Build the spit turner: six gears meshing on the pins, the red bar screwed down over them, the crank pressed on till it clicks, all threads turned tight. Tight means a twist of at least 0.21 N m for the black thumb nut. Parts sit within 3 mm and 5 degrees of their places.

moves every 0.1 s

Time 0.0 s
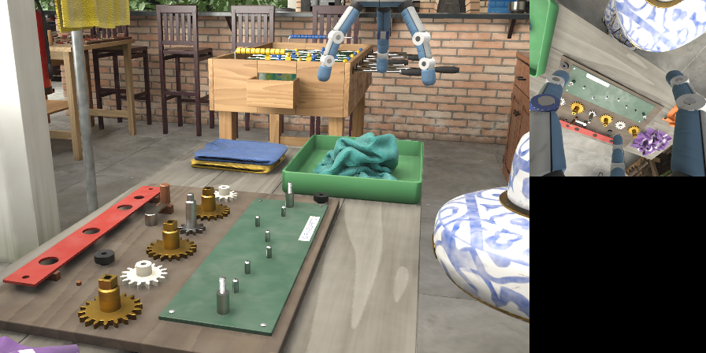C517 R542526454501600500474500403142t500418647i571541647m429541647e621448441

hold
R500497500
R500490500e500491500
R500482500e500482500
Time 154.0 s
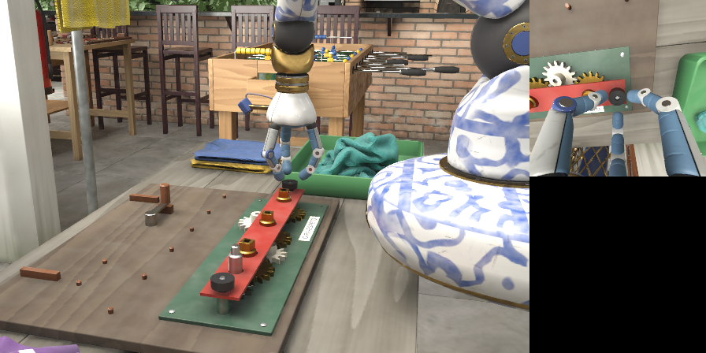C517 R512578498499600499570501572034t500475646i521512647m478513646e528451450

R500500501500444500500
R499500500500443500500
R500500500500443499500
R500500500500442499500
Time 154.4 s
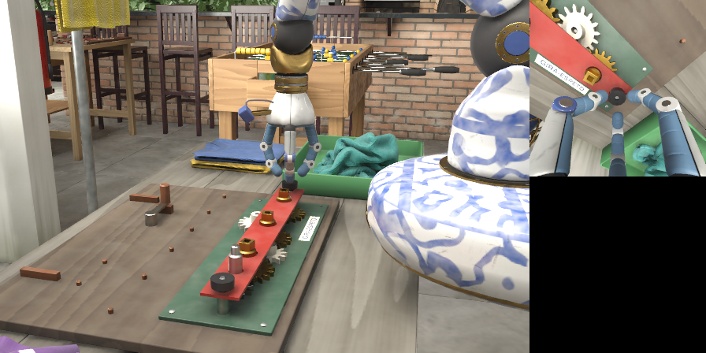C517 R512578498500600500494500600034t500475646i521512647m478513646e533449456

R500499500500442499500
R500499500500443499500
R500500500499443499500e509499509
R500500500499442499500
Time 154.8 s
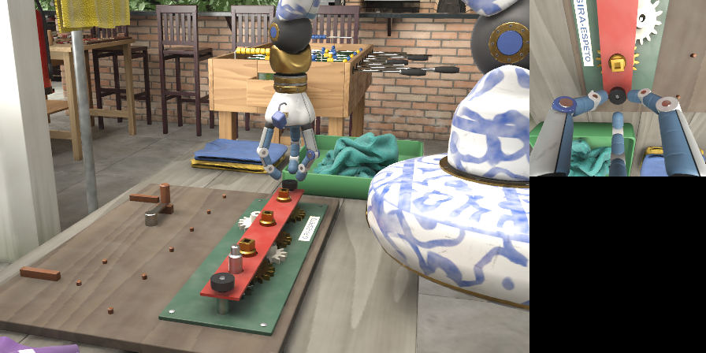C517 R512578498501600500421501561034t500475646i521512647m478513646e538448461

R500500500500442499500
R500500500500443500500
R500500500500443500500
R500500500500443499500
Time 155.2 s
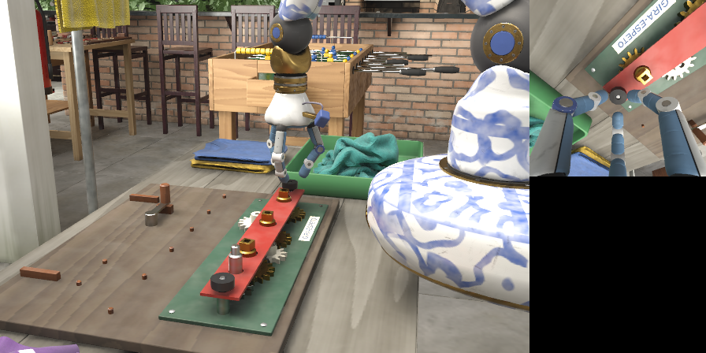C517 R512578498501600501402501480034t500475646i521512647m478513646e543448465

R500500499500443499500
R500500499500444500500
R501500500500444500500
R500500500500442499500
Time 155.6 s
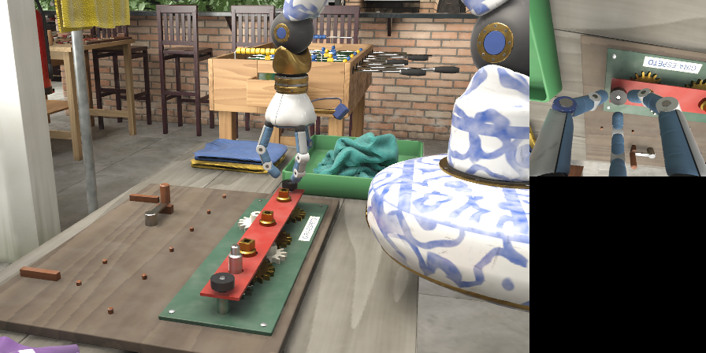C517 R512578498500600502449501414034t500475646i521512647m478513646e549448471

R500500500500443499500
R500501500500443500500
R501505500500443500500
R500509500500443500500
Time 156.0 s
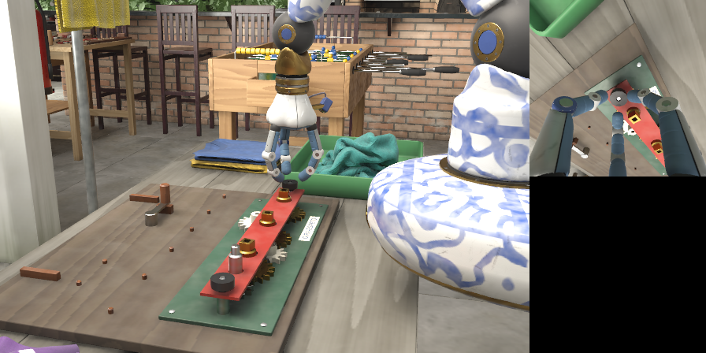C517 R512579498499600501531502405034t500475646i521512647m478513646e554449477

R500510499500443500500
R500509500500447500500
R500506500500466500500
R500502500500487500500
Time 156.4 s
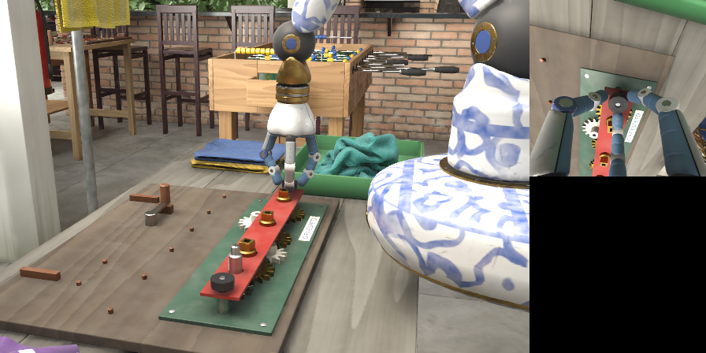C517 R512583498498600500585502448034t500475646i521512647m478513646e558454484

hold
hold
Rt500503500i497499500m502499500
Rt500505500i495497500m504498500
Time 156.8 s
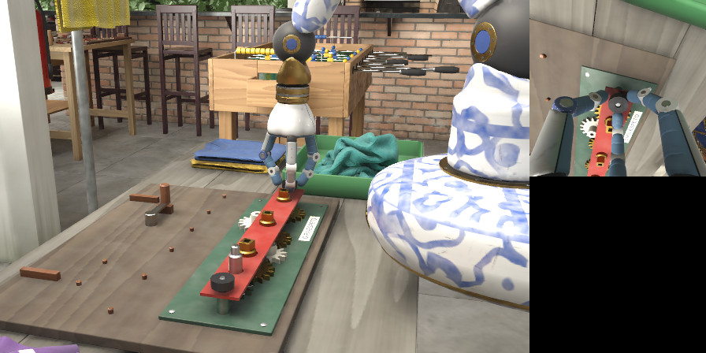C517 R512583498498600500586502449031t500477646i520512647m479512646e558454484

R500500500
Rt500505500i495497500m504498500
Rt500500499i500500499m504498500
Rt500503499i495497498m503498499
Rt500508496i488493494m509494495
Rt500511496i485491493m512493494
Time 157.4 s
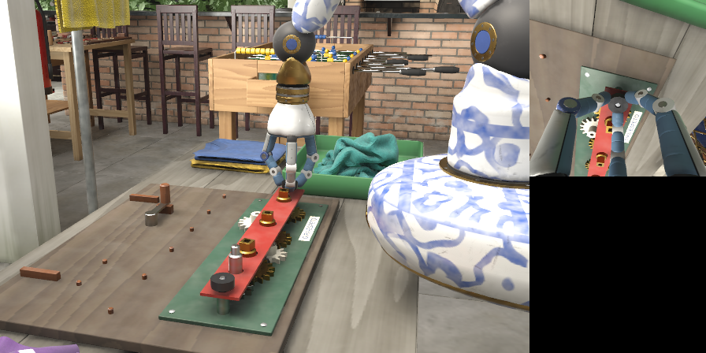C517 R512583498498600500586502449024t500480646i518510647m483510646e558454484

R500500500500504500500i486492493
R500500500500523500500t500509496
R500500500500544500500m511493494
R500500500500556500500t500509496i485493493m512492494
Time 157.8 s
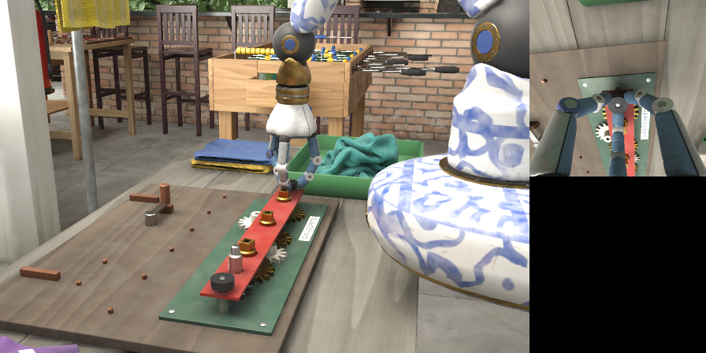C517 R512583498499600501557501418023t500481646i517509647m483510646e556453482

R500500500500558501500t500511495i483492491m514491492
R500499500500557501500t500512494i482491490m515490491
R499499500500558500500t500513494i481491490m516490491e481496483
R499500500500557500500
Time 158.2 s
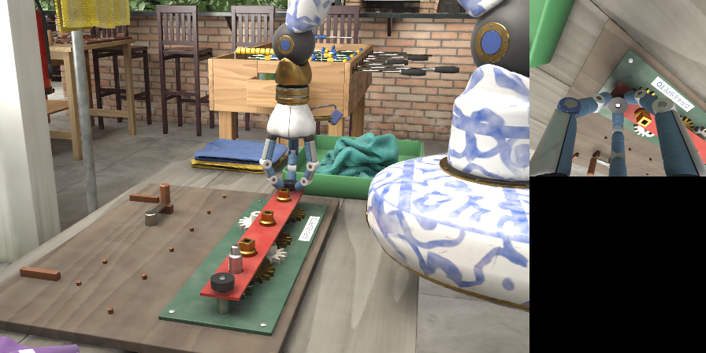C517 R512583498499600501476501403023t500481646i517509646m483510646e549451475

R499499500500557500500
R499499500500557500500
R499499501500558500500
R499499501500558501500
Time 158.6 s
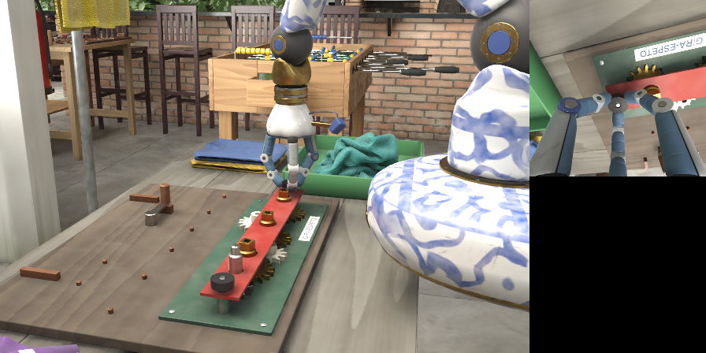C517 R512583498501600501411501454023t500481646i517509646m483510646e543450470

R499499501500557501500
R499499501500557501500
R499499501500557500500
R500499501500557500500
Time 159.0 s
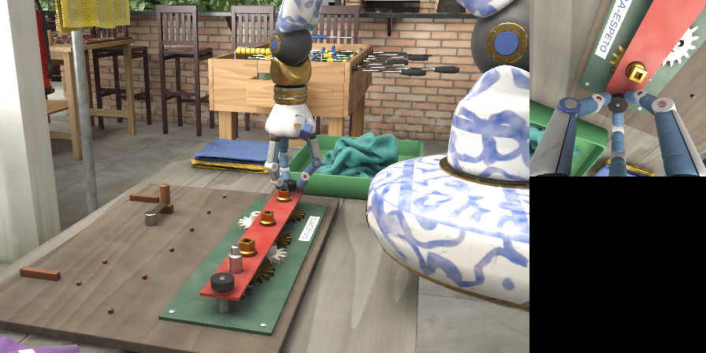C517 R512583498501600500407501537023t500481646i517509646m483510646e537451465

R500499501500557500500
R500499501501557501500i480493490
R500499501501557501500
R500499502500557501500
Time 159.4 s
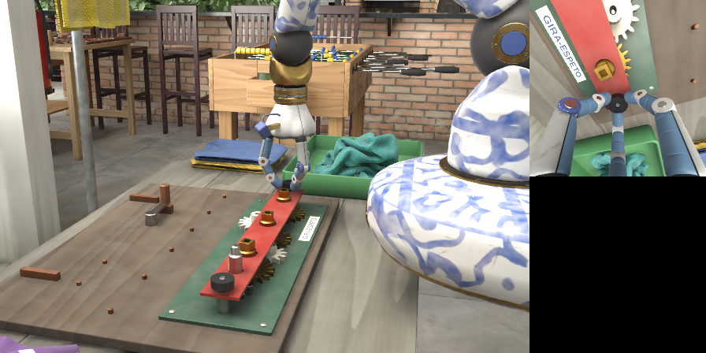C517 R512583497500600499465501594023t500481646i517509646m483510646e532452459

R500499502500558501500
R501499501500558500500
R501499501500558500500
R501499501500557501500e485507484
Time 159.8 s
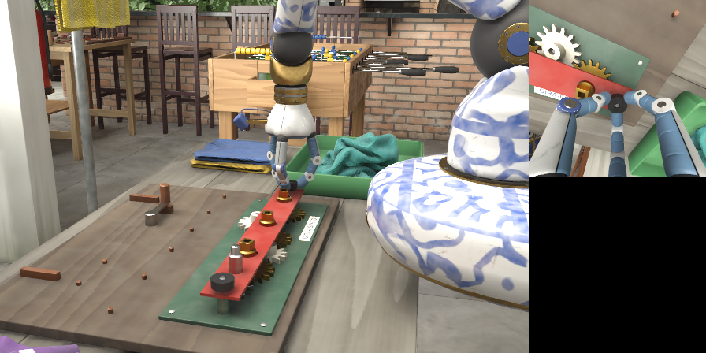C517 R511583498499600499547502588023t500481646i516509646m482509646e527454454

R501499501500558501500
R501499500500557500500
R501499500500557500500
R501499500501557500500
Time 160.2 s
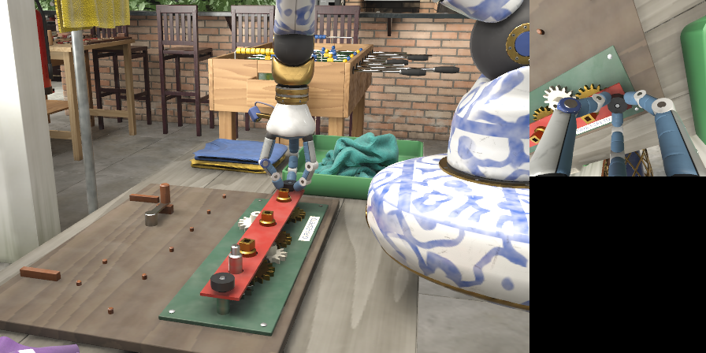C517 R511584498498600499597502523023t500481646i516509646m482509646e521457448

R501499500501557500500
R501499500500558501500
R500499500500558501500
R500499499500557500500
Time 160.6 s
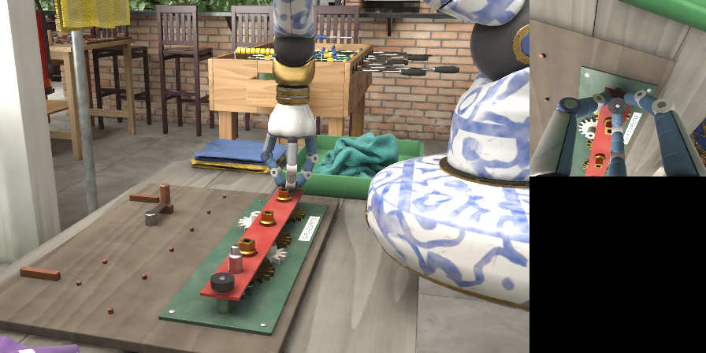C517 R512584498498600500582502443023t500481646i516510646m482510646e515462442

R500499499500553500500
R500499499500534501500i482492490m518490490
R500499500500513500500
hold
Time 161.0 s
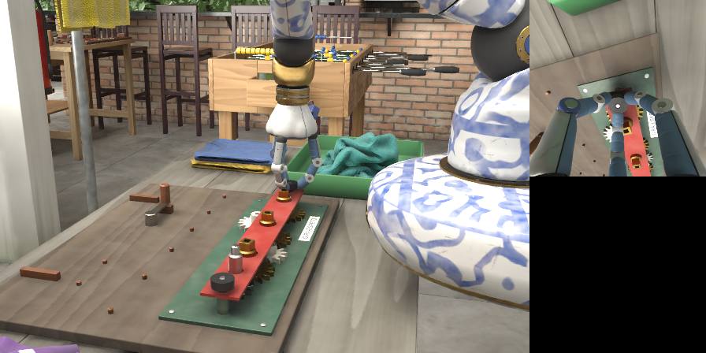C517 R512584498499600501552501414023t500481646i516510647m482510646e512465438

Rt500510495i485493492m515491492
Rt500508497i487495494m512493494
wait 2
R499498500
hold
Rt500509496i486494493m513492493
Rt500510495i484492492m515491492
Rt500512494i482491490m517490490
Rt500506498i491496496m509495496
Rt500499500i500500501m500500501
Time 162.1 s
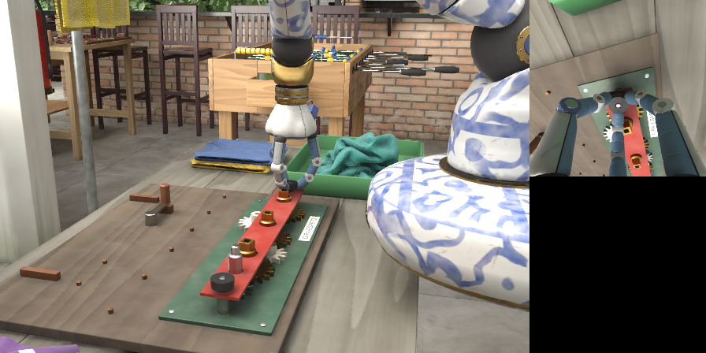C517 R512584498499600501552501415024t500481646i517510647m483511646e512465438

Ri501501500m499500500
Rt500498500i501501500m499501500
Rt500498500i501501499m498501499
Rt500497500i502501499m498501499
Ri502501499m498501500
Rm499500500
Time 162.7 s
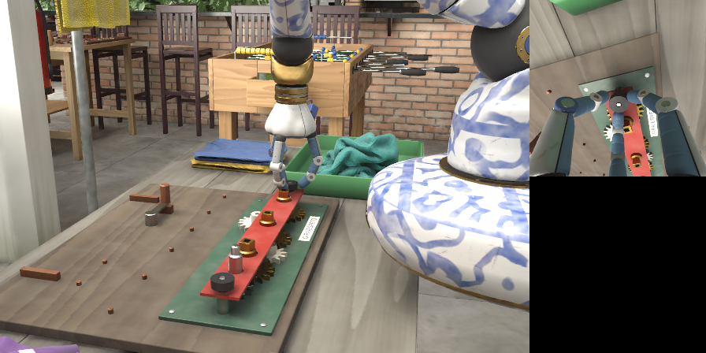C517 R511583498499600501552501415032t500477646i521512647m479512646e512465438

Rt500499500
Rt500499500m499500500
R501497500500487500500t500499500
R501491500500465500500t500499500
R500488500500449500500
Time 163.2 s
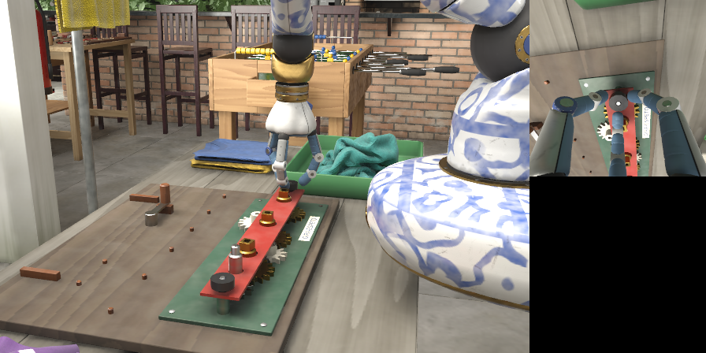C517 R512582498498600501570502429033t500476647i521513647m479512646e515462439

R500490500500443499500
R500494500500442499500
R500498500500443499500e512490512
R500499500500443499500
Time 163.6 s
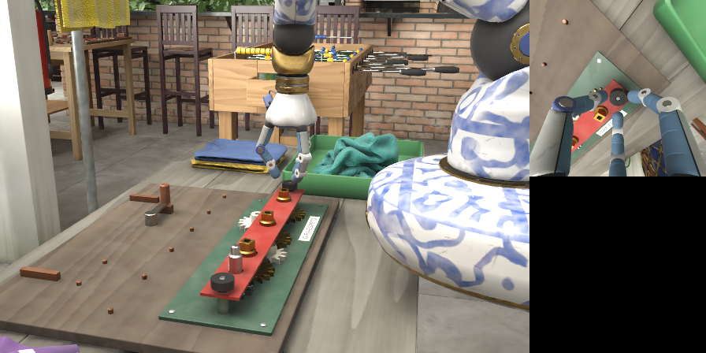C517 R512579498499600500600501506034t500475647i521513647m479512646e521456444

R500500500500443500500
R500500501500443500500
R500499501500442499500
R500499500500443499500
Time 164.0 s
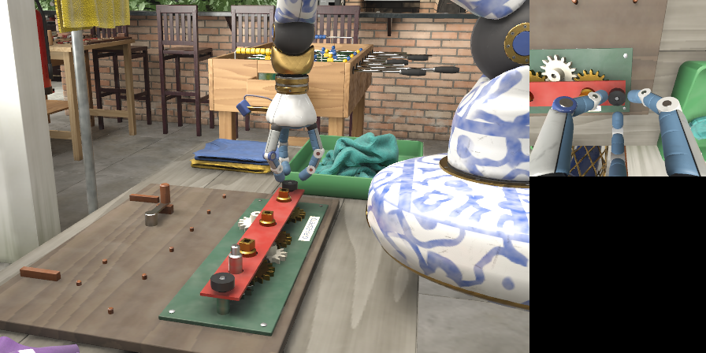C517 R512579498499600499563501578034t500475647i521513647m479512646e527452450

R500500500500442499500
R500500500499443499500
R500500500499443499500
R500500500500442500500
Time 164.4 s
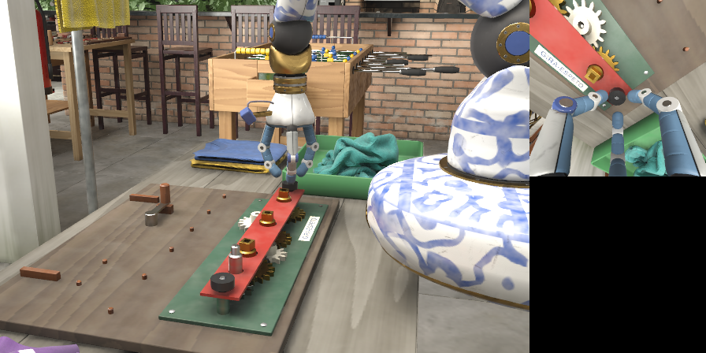C517 R512579498501600499483501599034t500475647i522513647m479512646e532450455

R500500500500442500500
R500499500500443499500
R500500500500443499500e509498509
R500500500500443499500
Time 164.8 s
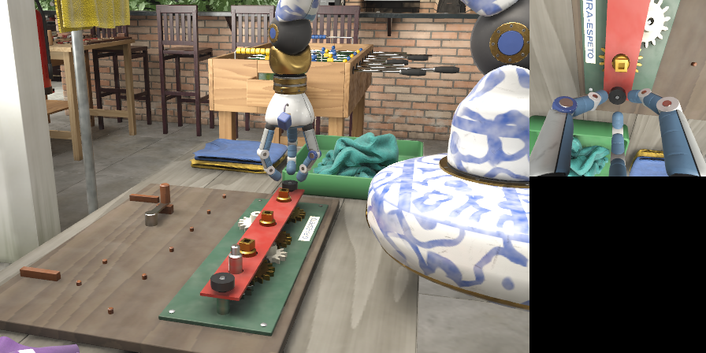C517 R512579498501600500415501552034t500475647i522513647m479512646e537448460

R500500500500443499500
R500499500500442499500
R500500500500443500500
R500500500500443500500
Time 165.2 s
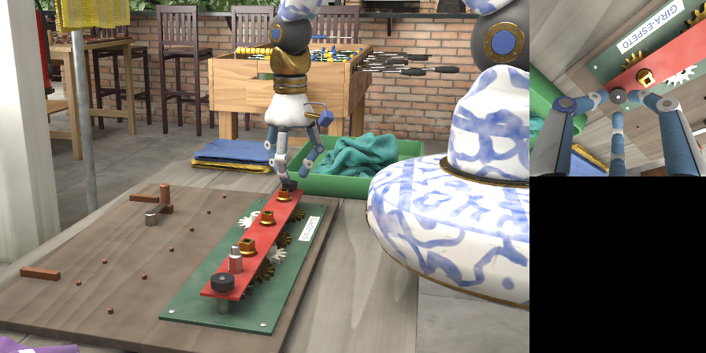C517 R512579498501600502404501470034t500475647i522513647m479512646e542448465

R500500500500443499500
R500500499500443499500
R500500499500443499500
R500500500500443500500
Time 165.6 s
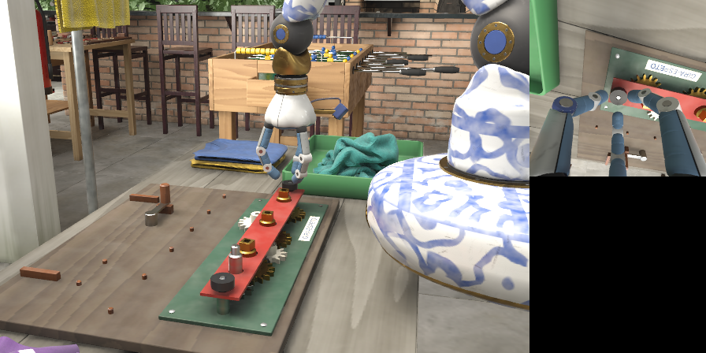C517 R512579498500600502458502409034t500475647i522513647m479512646e548448470

R500500500500443500500
R501502500500443499500
R501506500500443499500e509507514
R500510500500443500500
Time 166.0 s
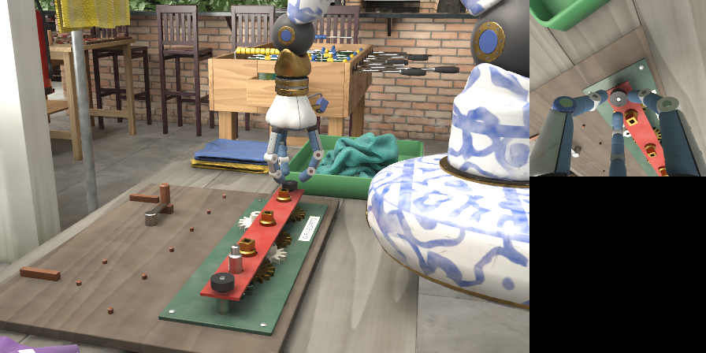C517 R512580498499600501541502409034t500475647i522513647m479512646e553449477

R500511500500443500500
R500508500500456500500e513511520
R500503500500477500500e510507513
hold
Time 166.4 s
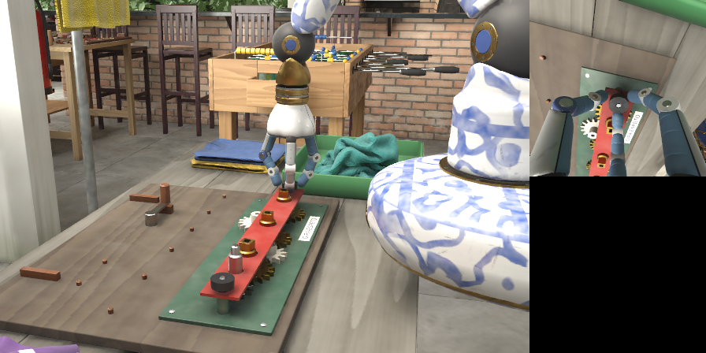C517 R512583498498600501586502449034t500475647i522513647m479512646e558453484

hold
hold
R500500500
hold
R500501500
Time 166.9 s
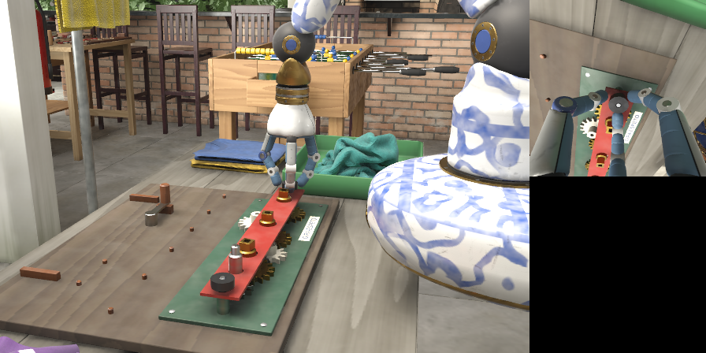C517 R512583498498600501586502449034t500475647i522513647m479512646e558453484

hold
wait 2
Rt500505500i496497500m504498500
hold
Rt500505500i496497500
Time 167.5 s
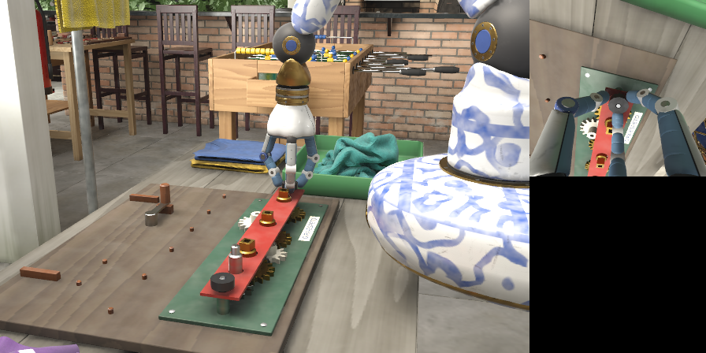C517 R512583498498600501586502449028t500479647i519511647m480511647e558454484

Rt500505500i499500500m499500500
R500500500t500505500
Rt500507497i489494495m510494496
Rt500514492i479488488m521488489
Rt500520488i472483482m527484483
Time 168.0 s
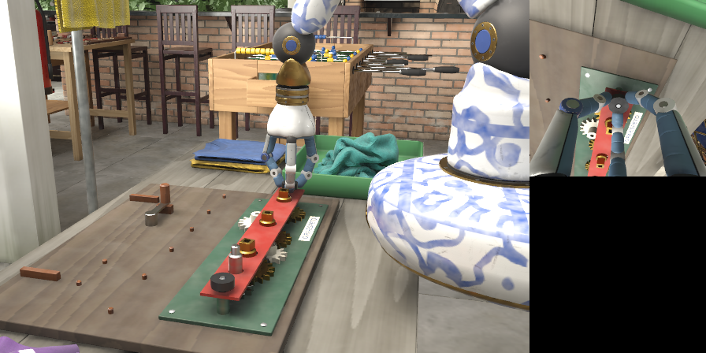C517 R512583498498600501586502449024t500482646i518511646m482510646e557454484

R500500500500512500500m526485484
R500499500500535500500i474484483m525486484
R500499500500551500500
R500499500500556501500
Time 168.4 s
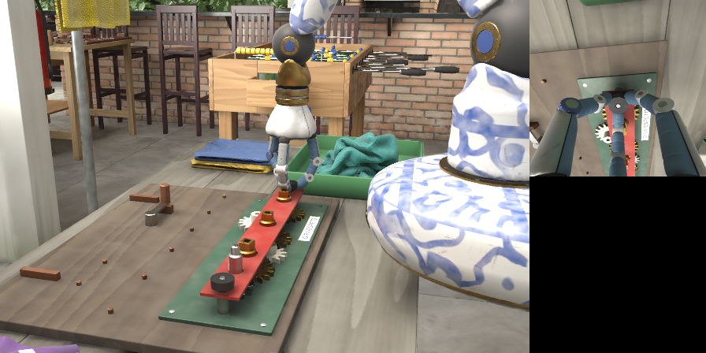C517 R512583498499600501557501418023t500482646i517510646m483511646e554452481

R500499500500557501500
R500499500500556500500
R499499500500556500500
R499499500500557500500
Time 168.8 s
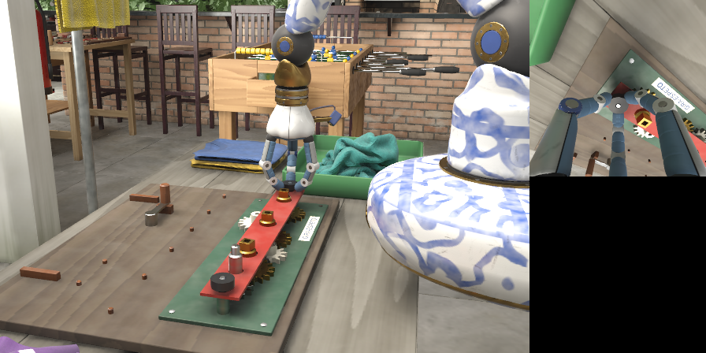C517 R512584498499600501478501403023t500482646i518509646m483511646e548451475

R500499500500556501500m523485485
R500499500500556501500
R500499500500556500500
R499499501500556500500
